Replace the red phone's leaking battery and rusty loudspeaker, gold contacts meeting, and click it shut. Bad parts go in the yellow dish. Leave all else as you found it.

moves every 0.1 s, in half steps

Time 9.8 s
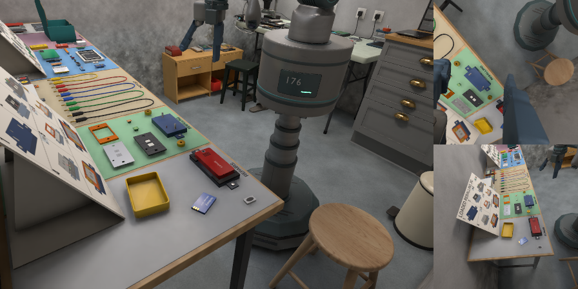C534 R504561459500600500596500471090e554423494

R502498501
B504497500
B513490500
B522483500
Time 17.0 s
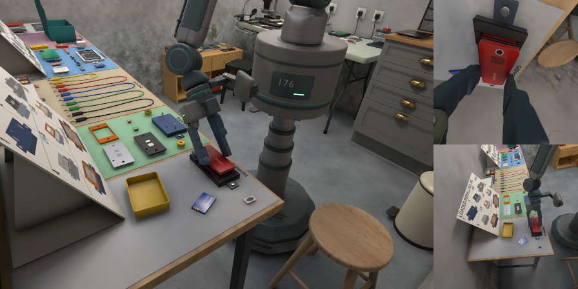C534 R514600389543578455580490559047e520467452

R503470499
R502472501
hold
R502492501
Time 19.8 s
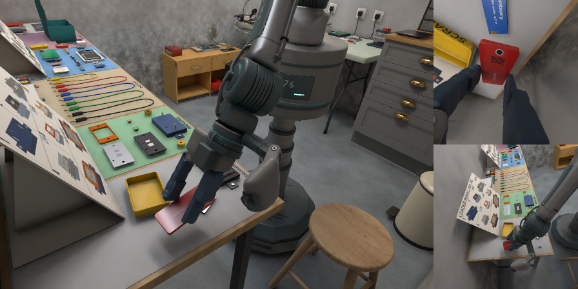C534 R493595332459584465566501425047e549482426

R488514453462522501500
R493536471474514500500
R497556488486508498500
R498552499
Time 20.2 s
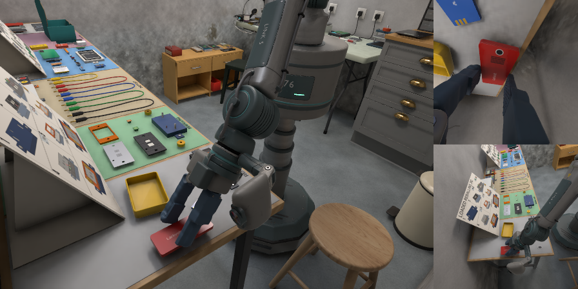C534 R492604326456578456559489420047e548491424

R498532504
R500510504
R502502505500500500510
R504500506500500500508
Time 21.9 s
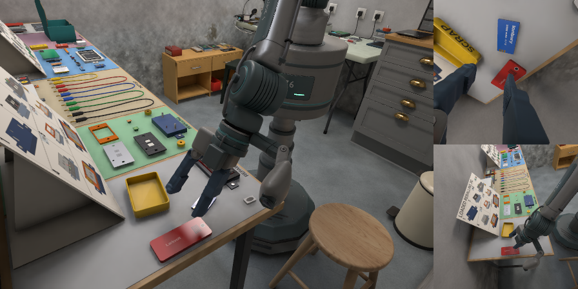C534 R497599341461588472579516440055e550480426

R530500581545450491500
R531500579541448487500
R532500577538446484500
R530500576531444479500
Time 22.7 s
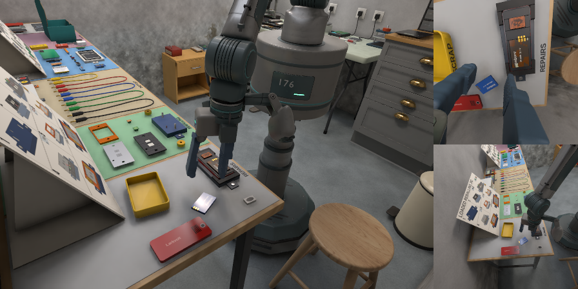C534 R509600372499600495597502524049e543468435

R530498567500444470486
R526498560497450472500
R522498549494458478497
R516498533496470485500
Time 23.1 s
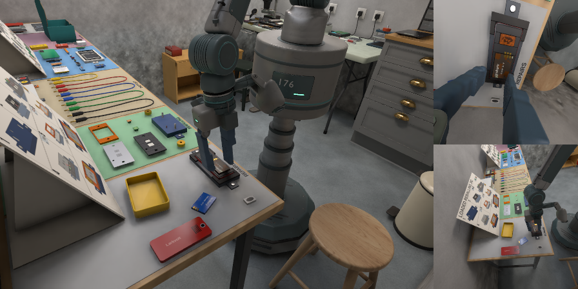C534 R514600382516599495585489552038e538465440

R511498520498482490500
R506498511500492496500
hold
hold
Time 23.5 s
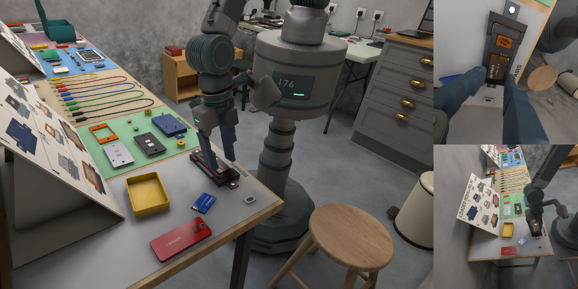C534 R515600385521598495579486559038e536465441

hold
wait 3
R502504501
R500514500
R500520500
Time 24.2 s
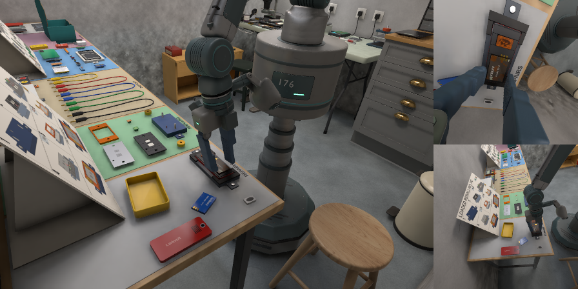C534 R515602385521598495579486559038e536466440

R498518499
R499512497
R497506497
hold
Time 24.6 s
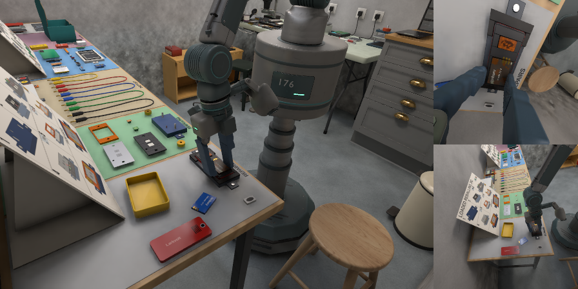C534 R514604384521598496579485559038e535469439

hold
hold
R500500500498500499495
hold
hold
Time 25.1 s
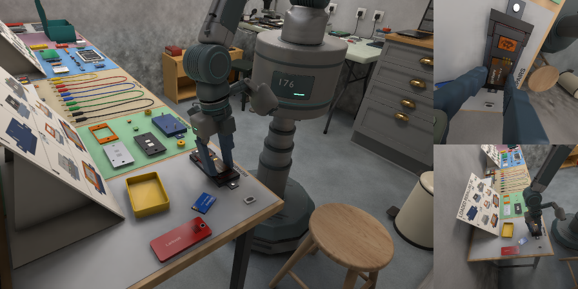C534 R514604384522597495579485559036e535469439

R500500500499500502500
R500500500499500502490
R500500500499500502490
R502502501500500500494
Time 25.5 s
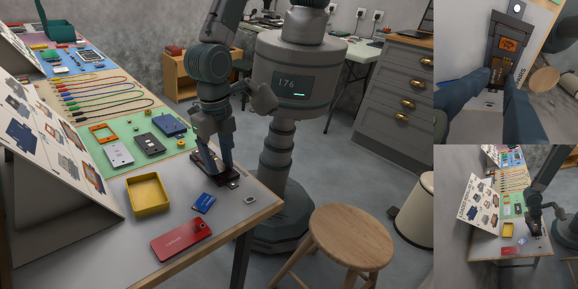C534 R514604384521598495579486559031e535469439

R502502501500500500492
hold
hold
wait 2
R502494501
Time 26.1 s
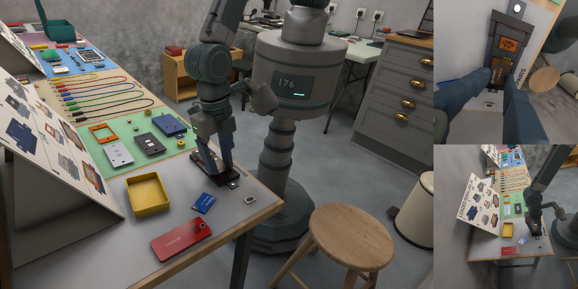C534 R514604384521598495579486559031e535469439

R500484500501502498500
R495476496500508500500
R490472493500514500500
R481480488500524500500
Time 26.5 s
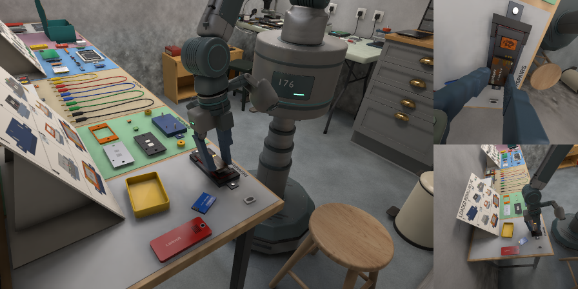C534 R513601383521598494582486555031e535467440

R472488479500534500500
R461496470499546502500
R453498467499554502500
R449496462499560502500
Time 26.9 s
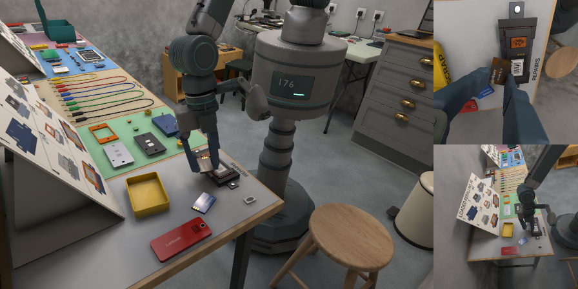C534 R504600377518598488596485523031e533469440

R445496461499564502500
R444496458499566502500
R443498460499566502500
R443496460499564502500
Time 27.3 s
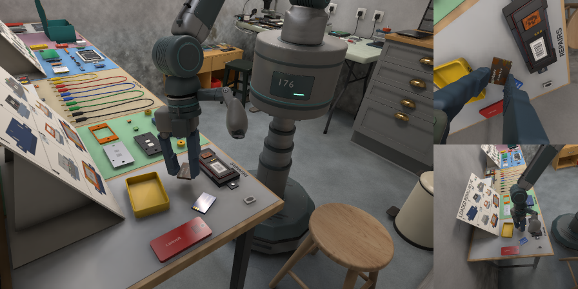C534 R494600369512598482598486484031e530475440

R443496460499566502500
R443496460499566502500
R443496460499566502500
R444496463498564504500
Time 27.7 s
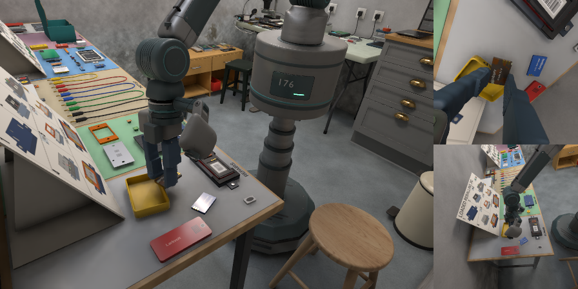C534 R480599360501598479577486438031e528482438

R446496463498562504500
R454496469499554502500
R463496475499546502500
R475496483499532502500
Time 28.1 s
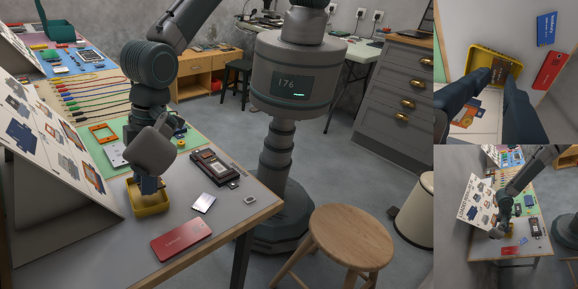C534 R471599354493598480550486415031e526491436

R485496489499520502500
hold
hold
hold
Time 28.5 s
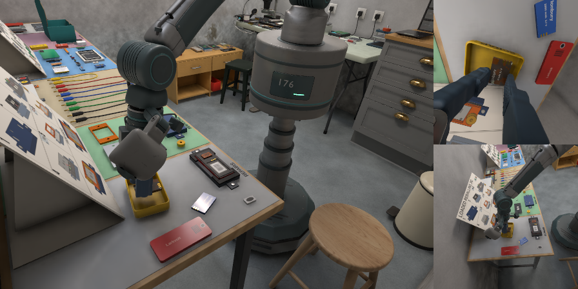C534 R470599353491598480545486412031e526494435

hold
hold
R499502508500502500500
R494510513500504500500
R494526513
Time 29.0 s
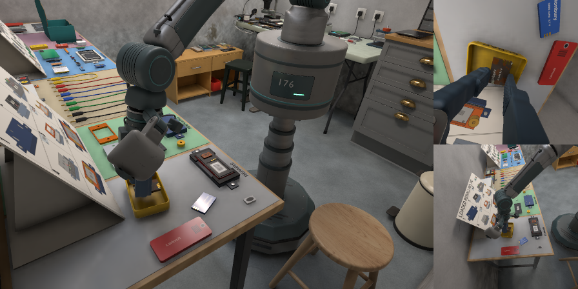C534 R469600354491598480544486411031e526495435

R499536506
R504532502
R504518502
R506506502
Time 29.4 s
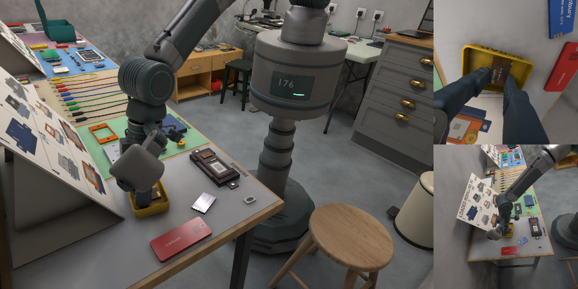C534 R468607355491598481544486411031e525499435

R503500503500502500510
R504498502500502500507
hold
hold
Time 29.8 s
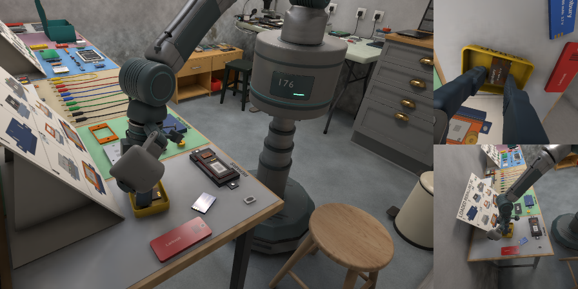C534 R468607355491598481543487411038e525500435

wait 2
R503484499
R505468498498498499500
R513450506498490499500
R520446520498478499500
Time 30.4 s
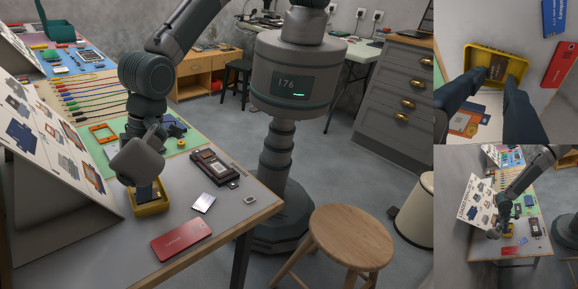C534 R469603354492598480545486412038e526495435

R526458526498468499500
R531480533498462499500
R540498539501452498500
R544500545499444497500
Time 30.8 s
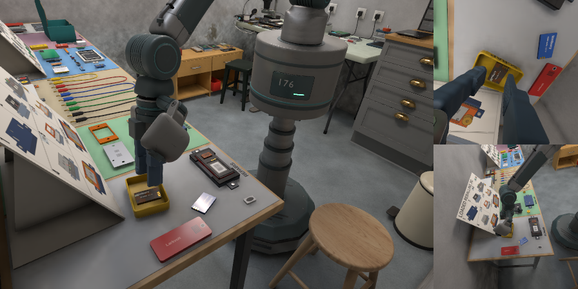C534 R475598360498597478567485427038e526483439

R548500549499438497500
R549498552499436497500
R551498553499436497500
R551500553500436496497
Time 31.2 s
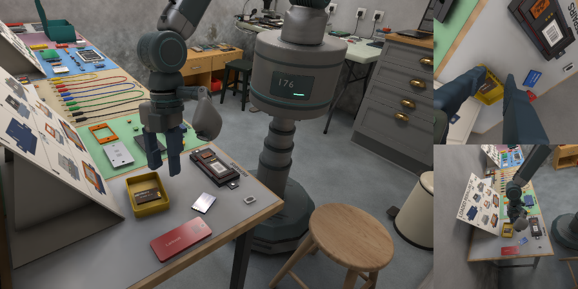C534 R484598370508597478591484462038e526475442

R553502554500434496500
R551500553502434496500
R550500555502436496500
R550500555502436496496
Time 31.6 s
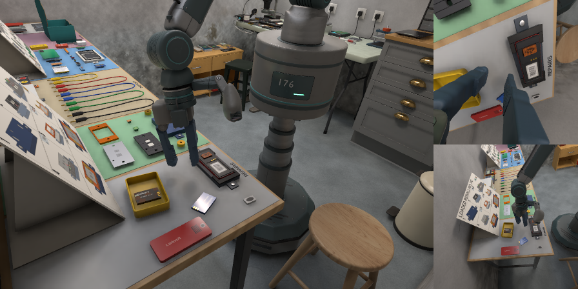C534 R494599381519597484598482506035e526471444

R549500554502436496500
R547500551502438496500
R539498545502446496500
R533500539502456496500
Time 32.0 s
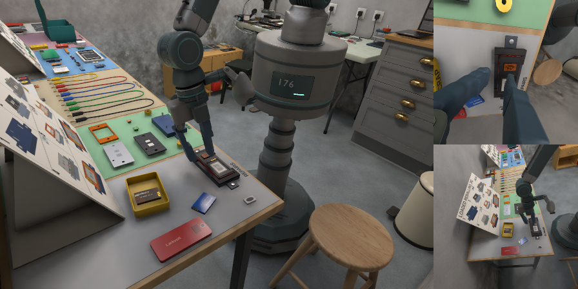C534 R503600391526596494587480545031e528468445

R524500526503470499500
R517498516503482499500
R509496508
R505498504500498500500
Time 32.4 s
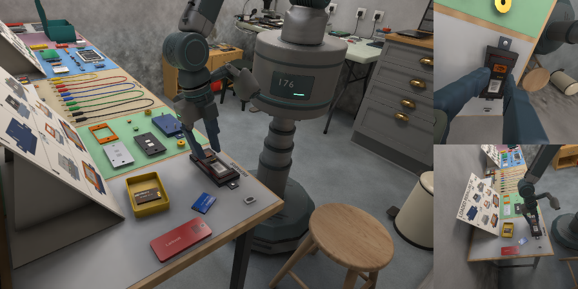C534 R506600394527596499579478558031e529467445

R501498503
hold
hold
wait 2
R504506502
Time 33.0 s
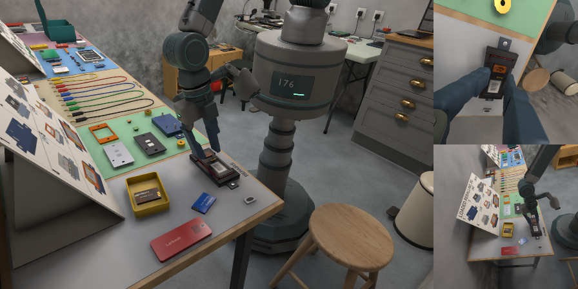C534 R506600394527596499579479558031e529467445

R503514503500498500500
R501518503
R500516500
R499510497
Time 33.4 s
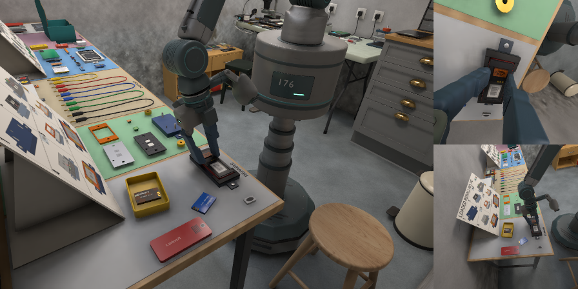C534 R506604394527596500578478559030e528469444

R497504497
hold
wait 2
R500502500
R500502500500500500493
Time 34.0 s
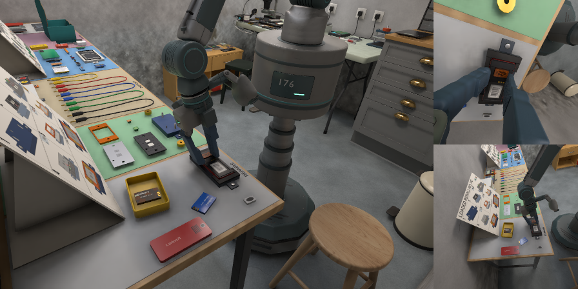C534 R506604394527596500578478558031e528470443

hold
hold
hold
R500504500
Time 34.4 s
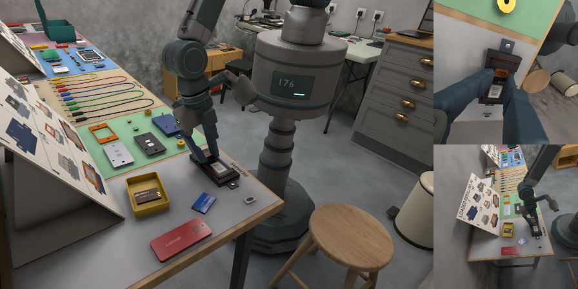C534 R506604394527596500578478558024e528471443

hold
R500502500497500501494
hold
R500502500500500500493
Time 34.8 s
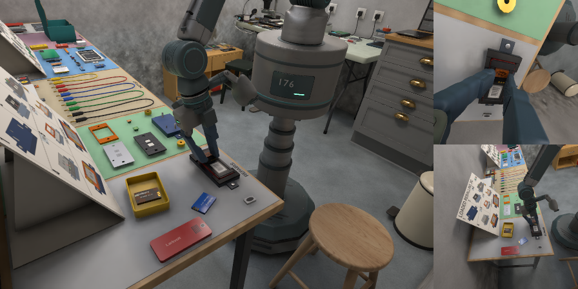C534 R506604394527596500578478559022e528470443

R500502500500500500500
hold
hold
R500494500
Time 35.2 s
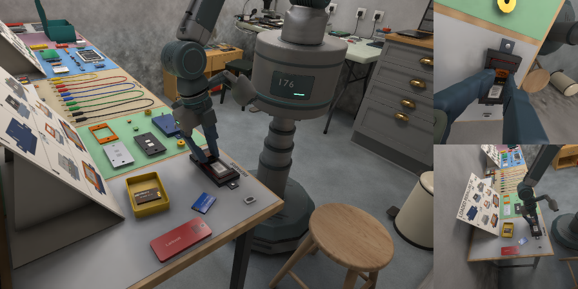C534 R506604394528596500578477558021e528471443

R498484499499502502500
R496476494499508502500
R491472490499514502500
R484480482500526500500
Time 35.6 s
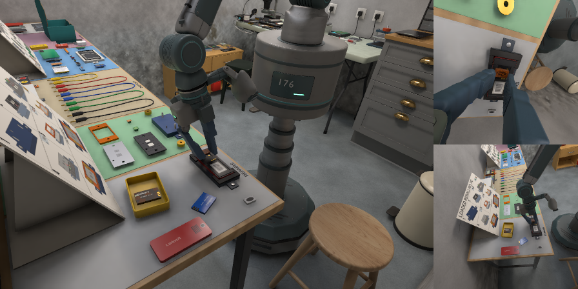C534 R504600392527596498582479553021e528468444

R477490473500536500500
R469498465500546500500
R464498458500554500500
R457496453497560501500
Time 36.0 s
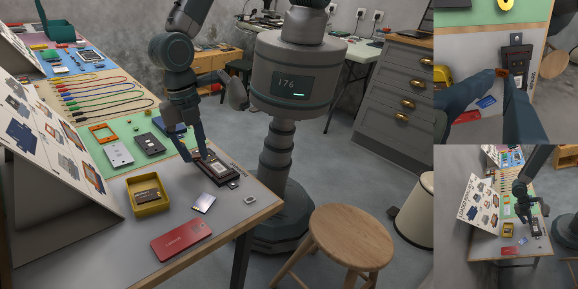C534 R497600385525596490595477523021e526471444

R454496450497564501500
R453494449499566502500
R454496450500566500500
R454498450499566502500
